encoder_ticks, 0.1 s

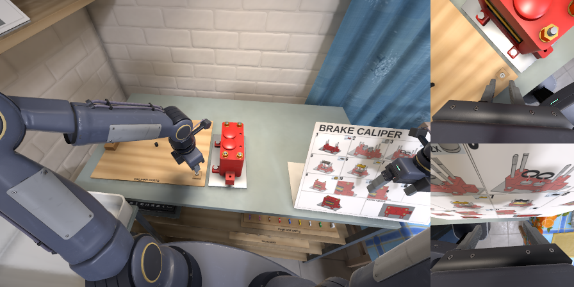R joints -32 18 -69 97 1 65 -42, 383 -420 967, 0 1 -100, 12 -99 -1, 92. L joints 19 15 36 121 -35 49 -3, 385 161 912, 13 -9 -99, -65 -76 -2, 29. Torso joints 452. Base. Head 12 50. Camera 47 15 1461, 62 13 -77, 20 -98 0
1686,2256,1259,3150,2061,2786,1567,92,2266,2224,2457,3422,1651,2601,2015,29,452,0,0,2048,2180,2620

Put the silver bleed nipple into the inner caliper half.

1686,2256,1259,3151,2061,2785,1566,92,2262,2255,2437,3451,1592,2548,2156,29,453,0,0,2048,2181,2620
